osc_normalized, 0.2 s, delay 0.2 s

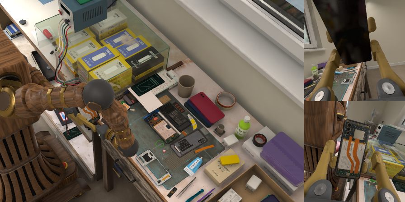R 269 -321 234, -8 100 -1, 100 8 0, 87. L 266 -300 181, 7 -86 50, -100 -9 0, 72. Camera -169 -1094 1465, 42 44 -80, 78 -62 7

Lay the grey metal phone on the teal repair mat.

[-0.001, 0.012, -0.006, 0.000, 0.000, 0.000, -0.75, 0.000, 0.000, 0.000, 0.000, 0.000, 0.000, -0.20]
